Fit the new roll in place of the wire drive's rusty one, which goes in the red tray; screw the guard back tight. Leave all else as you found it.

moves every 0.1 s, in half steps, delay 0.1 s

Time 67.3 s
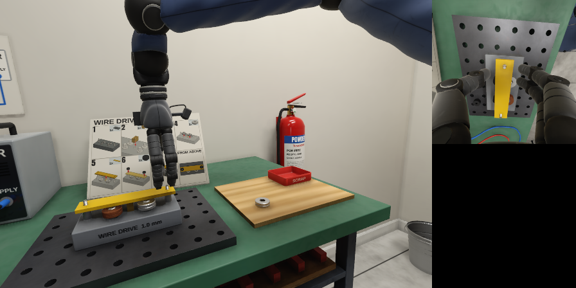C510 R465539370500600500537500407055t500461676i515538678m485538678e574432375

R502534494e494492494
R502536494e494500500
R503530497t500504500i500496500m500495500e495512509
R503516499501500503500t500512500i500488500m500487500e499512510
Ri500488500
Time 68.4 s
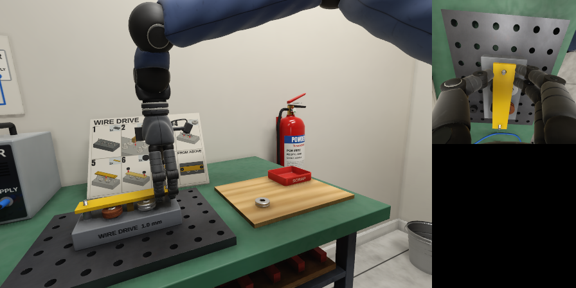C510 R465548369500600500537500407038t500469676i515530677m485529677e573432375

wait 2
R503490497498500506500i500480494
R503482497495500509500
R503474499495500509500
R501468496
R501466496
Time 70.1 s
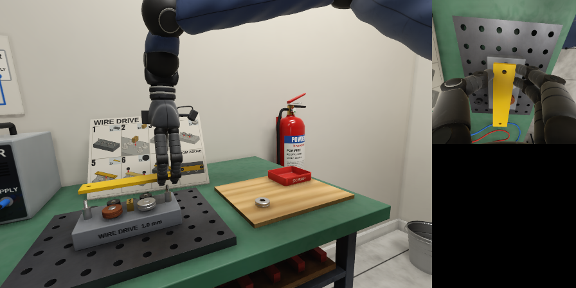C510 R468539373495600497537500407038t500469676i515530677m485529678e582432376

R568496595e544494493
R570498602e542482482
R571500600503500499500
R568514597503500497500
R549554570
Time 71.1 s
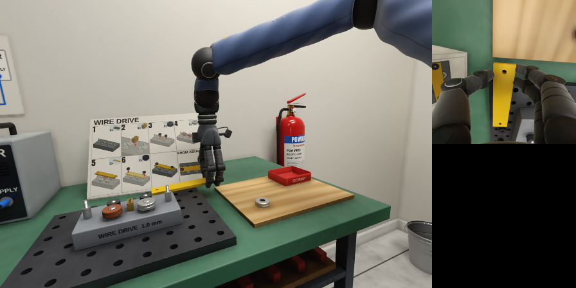C510 R492559410498600498537499407038t500469676i515530677m485529678e598442383

R501514496t500507498i500495499m500495499
Rt500499500i500501500m500501500
Rt500498500i500502500m500502500
Rt500497500i500503500m500503500
Rt500496500i500504500m500504500
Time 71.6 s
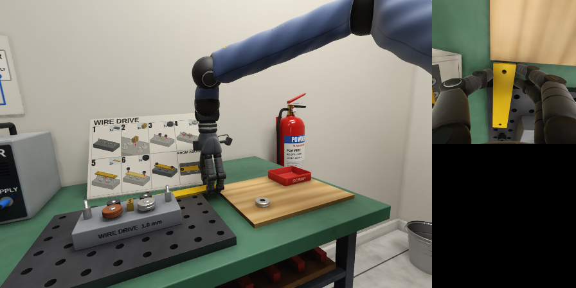C510 R492564410498600499537500407043t500467676i515532678m485532678e597444385

Rt500494500i500505500m500506500
R503496499
Ri500503500
Rt500499501
hold
hold
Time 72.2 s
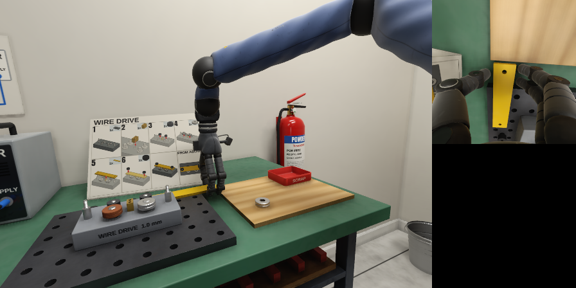C510 R492564410498600499537500407055t500460676i515537678m485538678e598445385

R501474498
R501448498
R501420496500492500500
R498400493501480498500t500504500i500497500m500496500
R482394477503474499500t500505500i500496500m500495500
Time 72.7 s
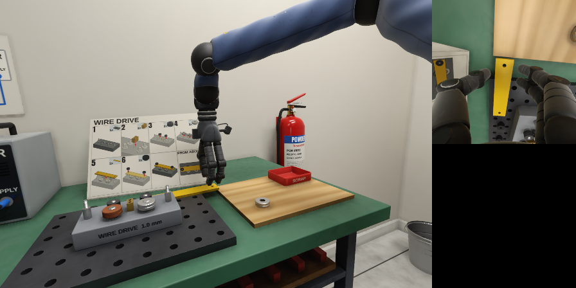C510 R492552410498600499541500409055t500461677i515538678m485538678e598440381

R462408454503470499500t500505500
R438442432500468500500t500501500i500500501m500499500
R422474416500468500500t500506498i500496499m500496499
R417494411501470498500t500501500i500498500m500499500
R416498408500468500500t500504499i500497499m500497499
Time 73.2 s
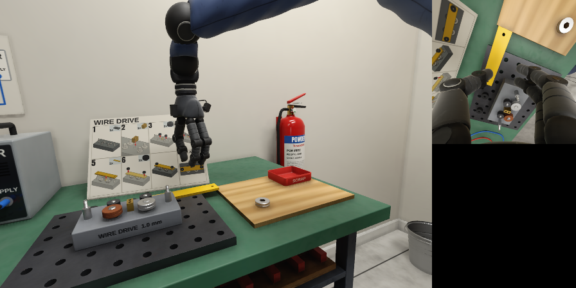C510 R477535394499600500565501424043t500467676i515533678m485532678e588426370

R417498406499468502500t500507498i500495499m500494499e426506501
R419496407499468502500t500499501i500500501m500500501e425510503
R418498409498470499500t500497501e421518504
R418498409498470499500i500502501m500503501e417516497
R422498414497470501500e422508488
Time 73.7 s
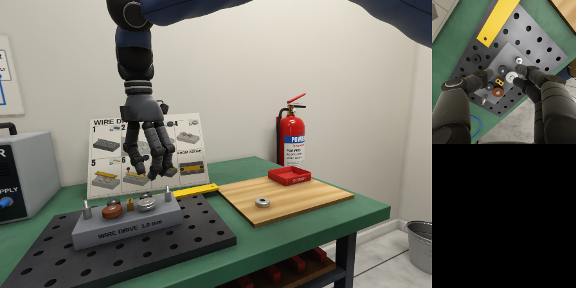C510 R454536369500600500584500446041t500468676i515532678m485531678e566423366

R431496421499474502500e430516496
R451504442499480502500e446524506
R472512468499488502500
R488506486499494502500
hold
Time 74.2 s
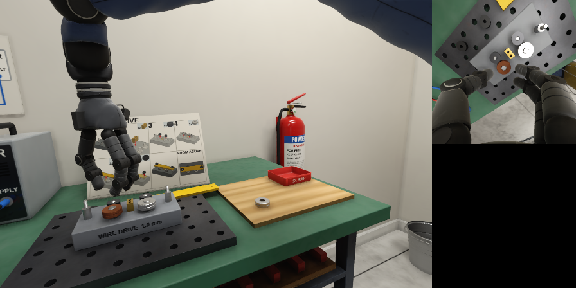C510 R440537354501600501593500463043t500467676i515532678m485532678e550426363

hold
hold
R503516499
R503534499
R501544498
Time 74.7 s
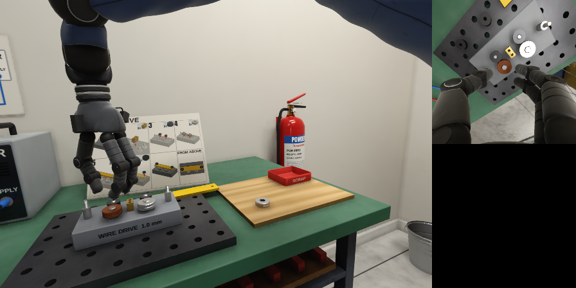C510 R440540354500600500593500463043t500467676i515532678m485532678e549426364

R501540498
R503534497
R503524497t500504500i500496500m500496500
R503510497t500512500i500488500m500488500
Rt500505500i500496500m500496500
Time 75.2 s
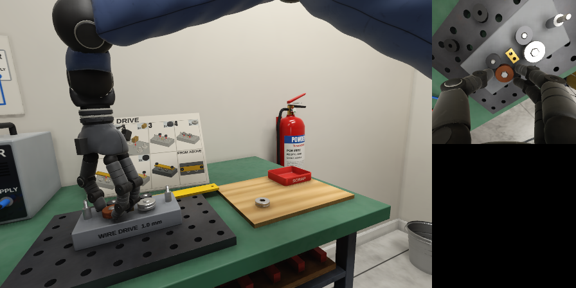C510 R440550354500600500593500463039t500469677i515530678m485530678e547431367

Rt500505499i500497499m500496499
Rt500513494i500492496m500492496
Rt500522491i500485494m500484494
Rt500522491i500485495
Rt500523491i500483495m500482494
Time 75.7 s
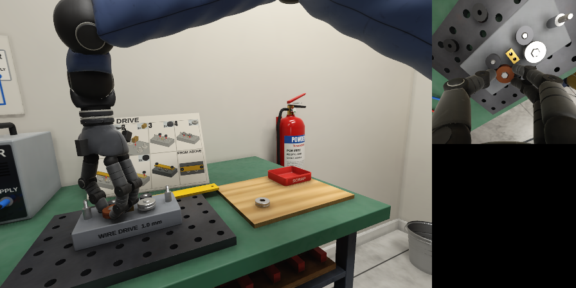C510 R440550354500600500593500463030t500473676i515525677m485525677e547431367

hold
hold
R503474497
R504450499499500502500
R514426502507496511500
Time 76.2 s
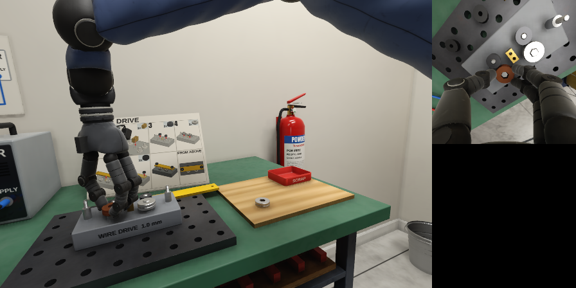C510 R440547354500600500593500463029t500473676i515525677m485525677e547430367

R529418509515494518500e574480505
R552434521522494522500
R568464530524494524500
R575482535524492522500
R575492535524492518500
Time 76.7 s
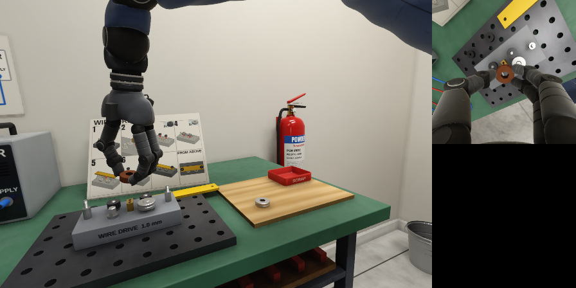C510 R452532360481597516593523470029t500473676i515525677m485525677e570427370

R575496535524492516500
R575498535523494514500
R575498535520494511500
R573498536518494508500
R574498538520496504500
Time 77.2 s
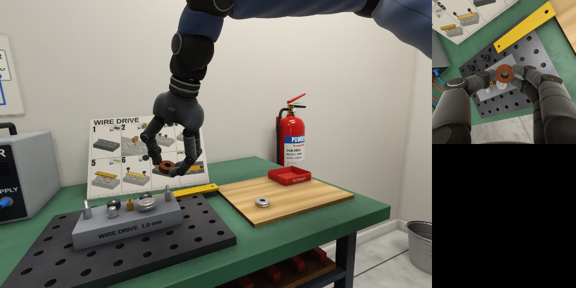C510 R471532371466588532590541483029t500473676i515525677m485525677e598437379

R576498537519496500500e580502486
R580498538518496497500e587460450
R591494544517496493500e592466450
R603494552514494488500e596500468
R607498559513494485500e594518475
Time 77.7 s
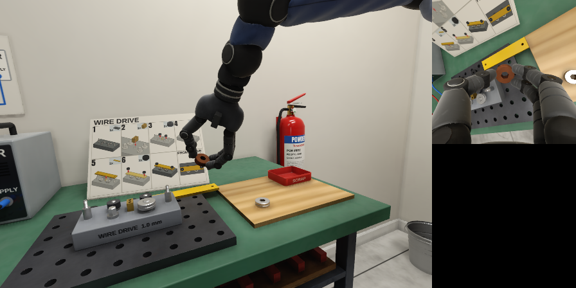C510 R493532383464583544591542495029t500473676i515525677m485525677e622436374

R606500561512496483500e588516474
R606498557511496480500e577510468
R604494554509496480500e573504462
R606494555505496477500
R606494557504496476500
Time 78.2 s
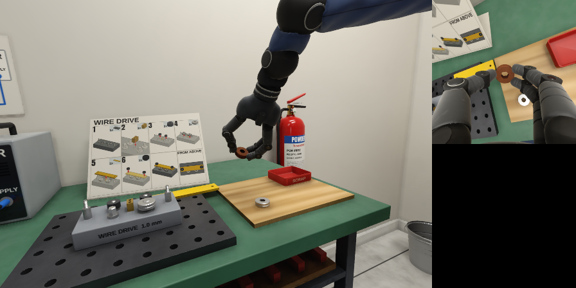C510 R521532400475583549596527503029t500473676i515525677m485525677e647439365

R605496559501496477500
R605496559499494477500
R605498559498494479500
R601500558498494480500
R587524549499494485500
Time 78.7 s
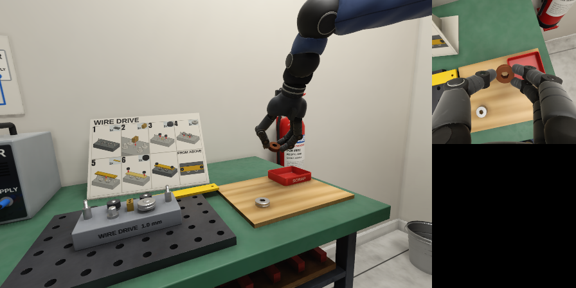C510 R550533417489587548599508509029t500473676i515525677m485525677e663440354

R566552536499494489500
R538560520502494492500e521546519
R513550506504496495500e509546530
R499528497
R497506497501500498500
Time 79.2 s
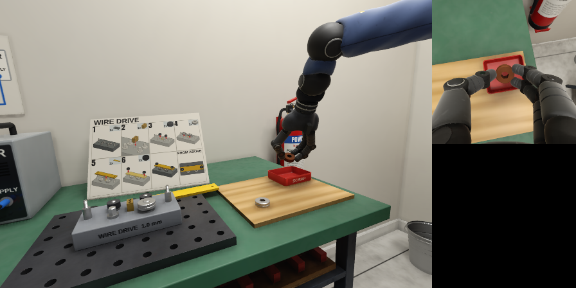C510 R563546424493588547599501515029t500473676i515525677m485525677e671448354

R497496495
hold
hold
hold
R498498499
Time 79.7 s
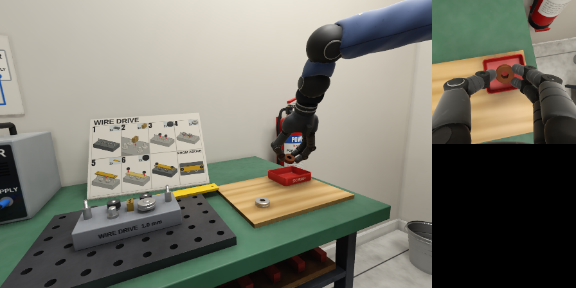C510 R563546424493588547599500514029t500473676i515525677m485525677e671449355

R496498501
hold
hold
hold
R501518496
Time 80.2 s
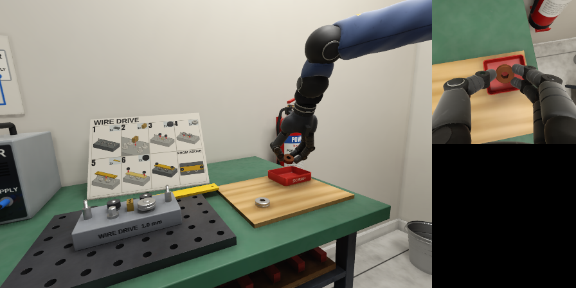C510 R562546424493588547599500514029t500473676i515525677m485525677e670449355

R503540497
R503552499
R503550499
R501540496
R499528496t500517494i500488496m500487496
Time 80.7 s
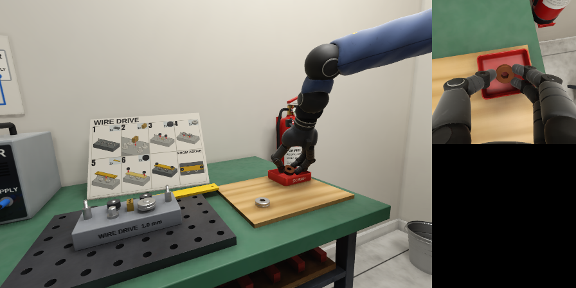C510 R563558424493588547599500514029t500473676i515525677m485525677e670453358

R499512497t500506498i500496499m500495499
R501502498500498500500t500499500i500501500m500501500
Rt500498500i500502500m500502500
Rt500498500i500503500m500504500
Ri500503500
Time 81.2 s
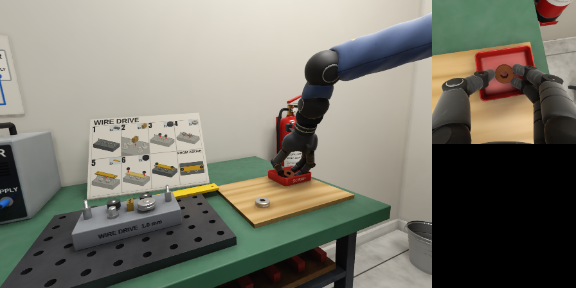C510 R563561424493588547599500515034t500470676i515526677m485525677e670454359

hold
Rm500505502
hold
Rm500506502
Rm500506502
Rm500507502
hold
R501496498m500508502
R501480498m500508502
R499458496499502502500
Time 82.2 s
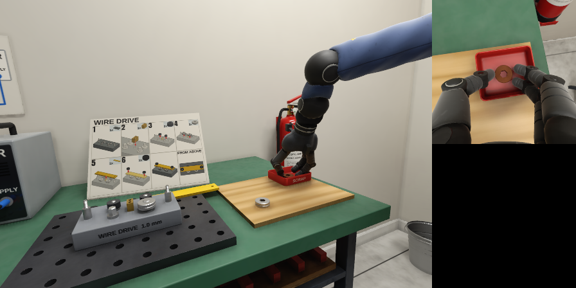C510 R563560424493588547599500515038t500470676i515529678m485531678e670454359

R487434483492508504500t500499500i500501500m500500499
R471424466484514505500t500496500i500504500m500500499e479476502
R449446442477520505500e457480524
R433474422473526506500e438486541
R423492412470528503500t500498500e427492552
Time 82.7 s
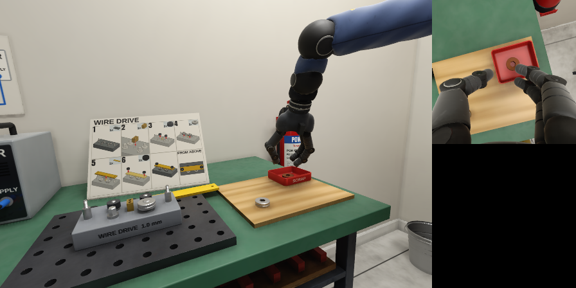C510 R555546415494593537600505503044t500466676i515532678m485533678e666448358

R422496408470528503500
R422498408470528503500
R426498409470528503500
R433504420473524500500e431496537
R442510431475522498500e435460506
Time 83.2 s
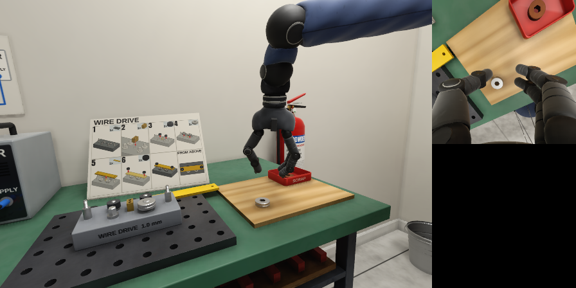C510 R536546391498599513597505475046t500465676i515533678m485534678e647447371

R461520450479518500500e449452490
R481528473485512500500e472482502
R495524490491506501500e493508510
hold
hold
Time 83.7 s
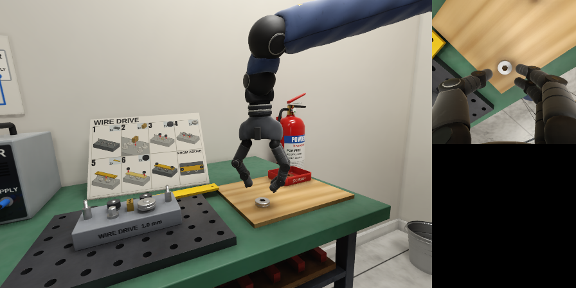C510 R528552382500600500593500464046t500465676i515533678m485534678e635439371

hold
hold
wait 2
R503498497
hold
R503496497
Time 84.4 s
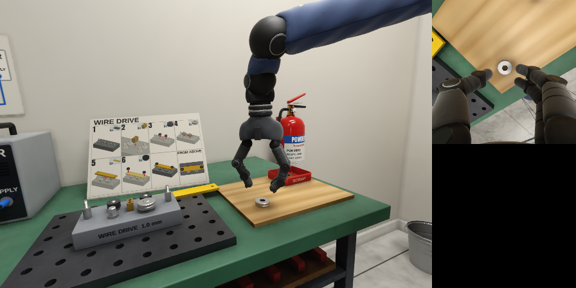C510 R529552382500600500593500464046t500465676i515533678m485534678e635440371

hold
hold
R501514498
R501530496
R501538496500502500500
